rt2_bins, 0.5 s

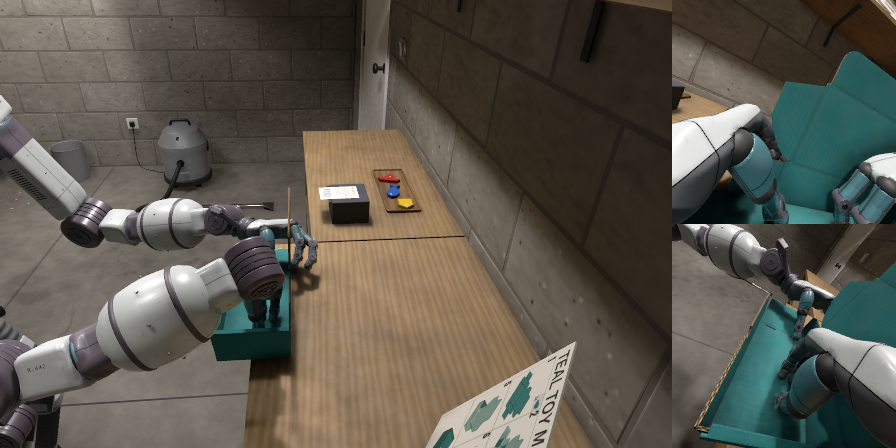R 754 -180 883, -3 -2 -100, 19 98 -2, 23, tips 22 36 153, 30 79 154, 6 80 154. L 830 -30 922, 37 -84 -39, -91 -24 -34, 53, tips -3 7 149, 29 -53 146, 6 -80 154. Base. Camera 835 -929 1568, 8 85 -51, 100 -9 1

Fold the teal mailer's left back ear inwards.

0 128 128 129 127 129 128 209 128 125 128 128 129 129 128 129 129 129 148 127 128 128 128 138 131 129 129 128 127 127 128 128 128 128 128 128
